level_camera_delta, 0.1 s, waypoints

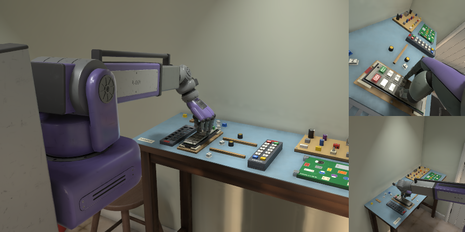R 96 515 1258, -8 98 19, 82 17 -55, 9, tips 15 27 122, 15 68 123, 7 34 84, -9 31 77, -18 32 68. Base. Camera 559, -1 34 94, 100 3 0

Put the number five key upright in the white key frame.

R500499501500500500499t500501500i500500500m500501502r500500501l500501502 B500500500
